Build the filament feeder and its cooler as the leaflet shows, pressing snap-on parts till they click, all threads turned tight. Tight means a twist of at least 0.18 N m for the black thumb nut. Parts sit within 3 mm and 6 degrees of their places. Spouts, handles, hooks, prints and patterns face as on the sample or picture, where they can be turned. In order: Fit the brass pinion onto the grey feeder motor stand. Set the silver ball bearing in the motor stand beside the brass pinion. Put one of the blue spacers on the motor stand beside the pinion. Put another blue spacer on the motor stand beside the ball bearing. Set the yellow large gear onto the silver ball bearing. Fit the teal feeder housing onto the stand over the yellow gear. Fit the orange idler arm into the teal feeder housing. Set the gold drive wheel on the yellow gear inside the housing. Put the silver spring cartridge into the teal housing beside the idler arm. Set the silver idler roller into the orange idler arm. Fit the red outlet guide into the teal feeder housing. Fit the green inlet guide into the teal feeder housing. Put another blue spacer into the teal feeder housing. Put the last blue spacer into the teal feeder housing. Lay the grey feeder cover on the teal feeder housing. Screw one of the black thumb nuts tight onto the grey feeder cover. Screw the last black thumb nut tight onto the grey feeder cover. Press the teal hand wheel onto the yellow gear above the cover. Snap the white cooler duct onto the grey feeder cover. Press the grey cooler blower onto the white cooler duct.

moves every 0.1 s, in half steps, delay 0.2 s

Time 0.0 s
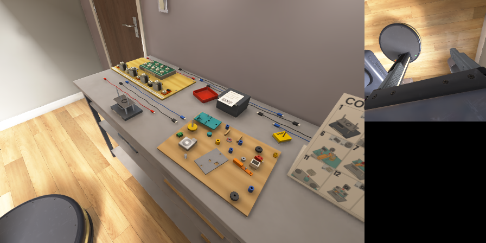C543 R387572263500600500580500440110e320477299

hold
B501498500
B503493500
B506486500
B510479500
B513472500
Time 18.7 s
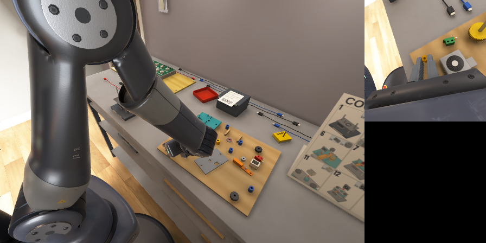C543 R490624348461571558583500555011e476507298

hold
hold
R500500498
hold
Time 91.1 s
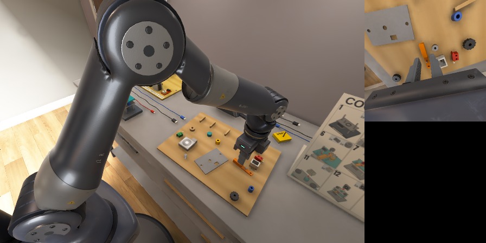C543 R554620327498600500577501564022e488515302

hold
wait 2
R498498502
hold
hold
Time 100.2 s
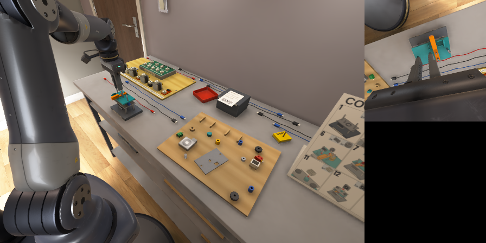C543 R436596405500600499433500574017e435508327

R593516452500522500500
R591518452500522500511
R593518452500522498500
R594520453500522498500
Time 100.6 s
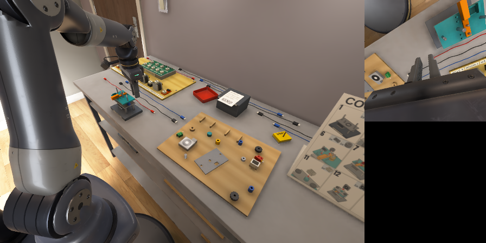C543 R456600395499600499446500584018e442505320

R592520454500522500500
R592520454498522500500
R592520454498522498500
R590520454500522498500
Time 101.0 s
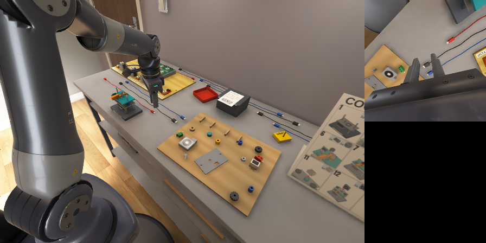C543 R477604384499600500461500592028e448504316

R590522454500522500500
R593522452500520500500
R590520454500520498500
R590520454500522498500
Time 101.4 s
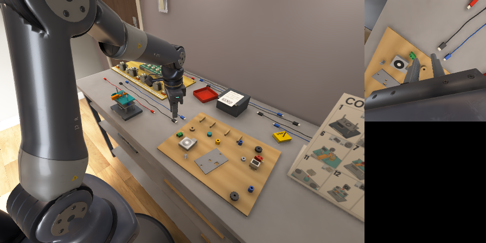C543 R497609374498600499477500597028e456505315

R592522454498522498500
R590522456498522500500
R590522456500522500500
R581522458500518498500
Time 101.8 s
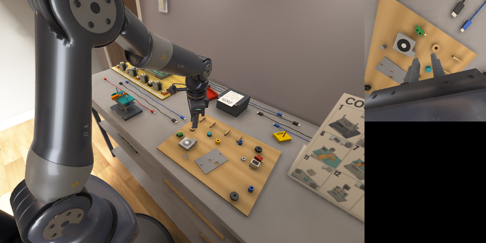C543 R517614364499600499494501600028e466508314

R566518464500516498500
R554512472500514498500
R541508479500510498500
R525506486498506500500
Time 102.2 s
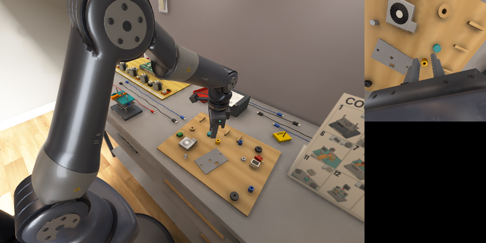C543 R533619355499600500508500600028e477512313

R511502494
hold
hold
hold
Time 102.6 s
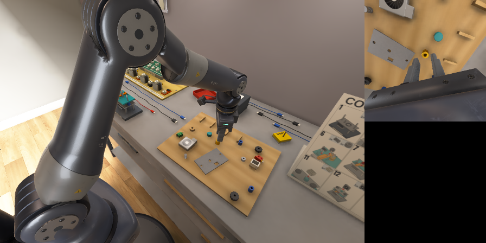C543 R538620353499600499512501599028e481515313

hold
hold
R496498499
hold
R498500500
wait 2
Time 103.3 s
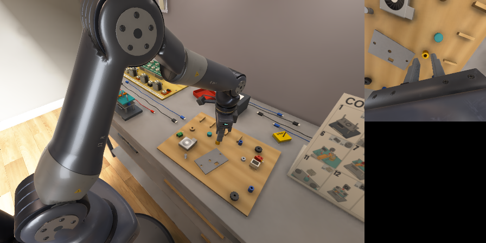C543 R538620353499600499511501599028e480514313

R498514498
R500530498
R500532498
R500524500
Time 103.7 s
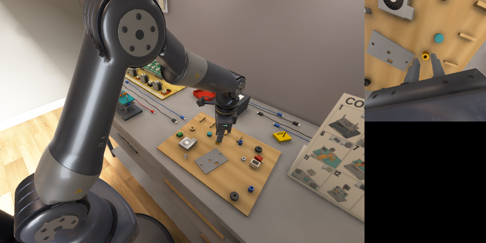C543 R538622353499600499511501599028e481515314

R498512500502500498500
hold
hold
hold
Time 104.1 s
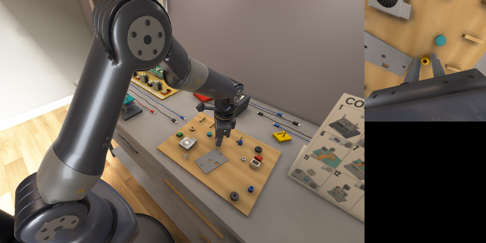C543 R538627353499600500511500599028e483517315

R500500498500500500472
hold
hold
hold
hold
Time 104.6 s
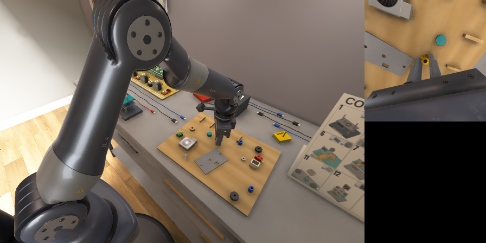C543 R538627353499600500512500599016e483517315

hold
R498496500
R498486500
R496476501
R473464511
R448454525500502500500
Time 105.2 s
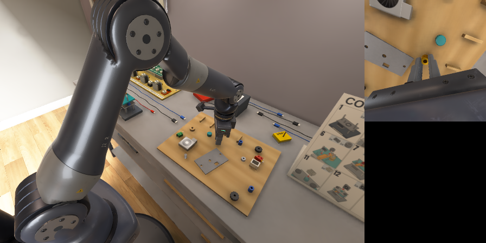C543 R538626353500600500511500599016e482516315

R428454537500504500500
R416460543
R414466545500504502500
R412468544
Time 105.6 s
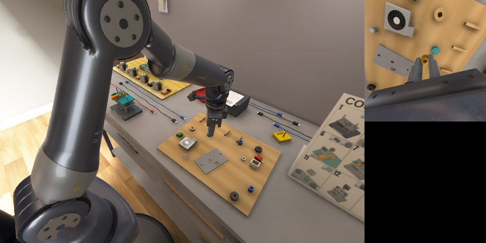C543 R528617359500600500513500599016e474511314

R410470544500504500500
R410472546
R410474546502504502500
R412474544502504502500
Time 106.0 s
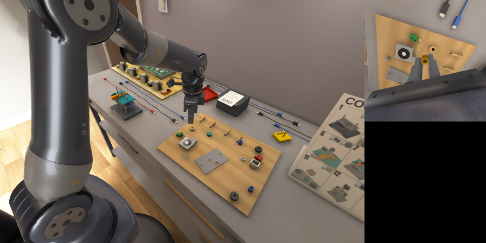C543 R509610369500600499516501599016e463507314

R412476546500504500500
R412476546500504500500
R410476546
R410476546502502502500
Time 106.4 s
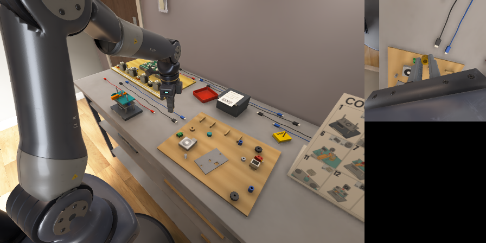C543 R489605380500600499519501598016e454504315

R412478546502504502500
R412478546500504500500
R410480546500504500500
R410482546502504502500
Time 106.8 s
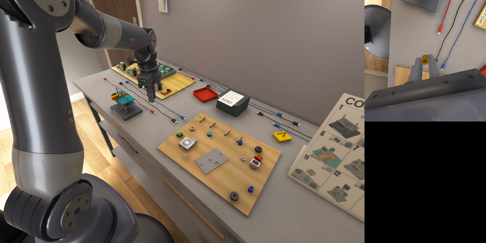C543 R469600391500600500521500598016e447504318

R412484544502504502500
R412486544
R417494541500504500500
R430502536
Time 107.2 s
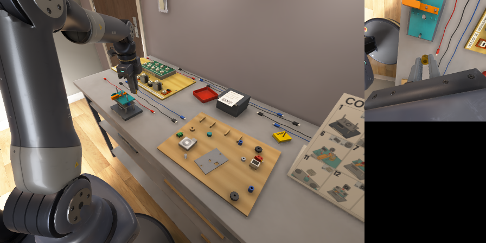C543 R450596402500600500524500597016e440506323

R455508524
R480510510
R496506501
R498502498
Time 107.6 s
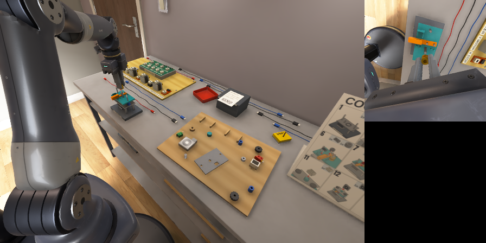C543 R435596410500600499526501597016e435510330

hold
hold
hold
R502498498
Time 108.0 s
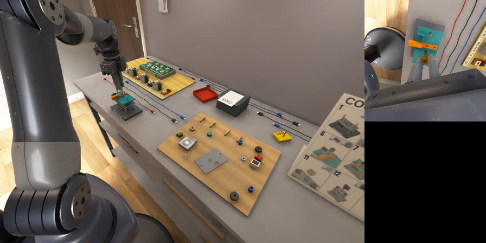C543 R434597410500600499526501597016e434510330

R504498499
R507498497
hold
hold
R500498498
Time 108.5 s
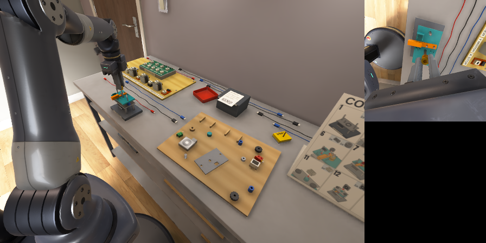C543 R434597410500600499526501597016e435510330

hold
R500500498
R500506498
R500510498
R501508496
R501508496
R500512498
